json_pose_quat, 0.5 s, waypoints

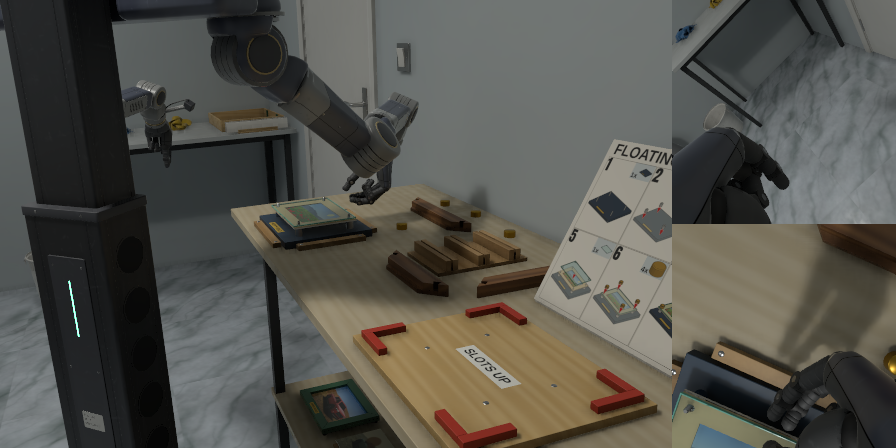R 555 -177 80, -35 79 -50, 34 -40 -85, 15, tips 16 32 124, 24 62 126, 6 62 126, -10 40 66, -21 39 59. L 664 467 113, 0 0 -100, -83 -56 0, 25, tips 15 -19 125, 15 -75 126, 6 -43 74, -10 -40 66, -22 -39 60. Base. Camera -875 -806 463, 87 41 -28, 41 -91 -5
{"right": {"position": [0.555, -0.177, 0.080], "rotation": [0.494, -0.833, -0.242, 0.064], "gripper": 0.015, "thumb": [0.016, 0.032, 0.124], "index": [0.024, 0.062, 0.126], "middle": [0.006, 0.062, 0.126], "ring": [-0.010, 0.040, 0.066], "little": [-0.021, 0.039, 0.059]}, "left": {"position": [0.664, 0.467, 0.113], "rotation": [0.001, -0.884, 0.468, 0.002], "gripper": 0.025, "thumb": [0.015, -0.019, 0.125], "index": [0.015, -0.075, 0.126], "middle": [0.006, -0.043, 0.074], "ring": [-0.010, -0.040, 0.066], "little": [-0.022, -0.039, 0.060]}, "base": [0.000, 0.000, 0.000]}

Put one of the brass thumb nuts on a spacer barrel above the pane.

{"right": {"position": [0.557, -0.226, 0.107], "rotation": [0.420, -0.846, -0.324, 0.054], "gripper": 0.042, "thumb": [0.015, 0.018, 0.124], "index": [0.024, 0.075, 0.126], "middle": [0.006, 0.075, 0.126], "ring": [-0.010, 0.041, 0.065], "little": [-0.021, 0.039, 0.060]}, "left": {"gripper": 0.024, "thumb": [0.015, -0.020, 0.125], "little": [-0.021, -0.039, 0.060]}}
